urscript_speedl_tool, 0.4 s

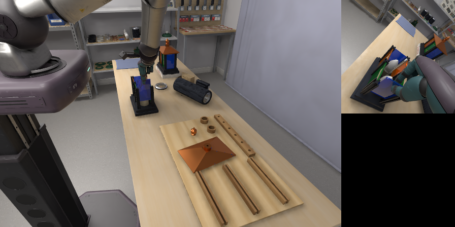R -131 389 854, -2 100 7, -29 -7 96, 0, tips 15 39 125, 16 53 126, 7 45 64, -10 42 58, -22 41 52. Base. Camera 578, 0 56 83, 100 -1 0

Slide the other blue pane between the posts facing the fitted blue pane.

speedl(in_tool([-0.002, -0.006, 0.067, 0.00, 0.00, 0.00]), a=5)
rq_move(255)
set_thumb([0.000, 0.000, 0.000])
set_index([0.000, 0.000, 0.000])
set_middle([0.000, 0.000, 0.000])
set_ring([0.000, 0.000, 0.000])
set_little([0.000, 0.000, 0.000])
set_base([0.000, 0.000, 0.000])
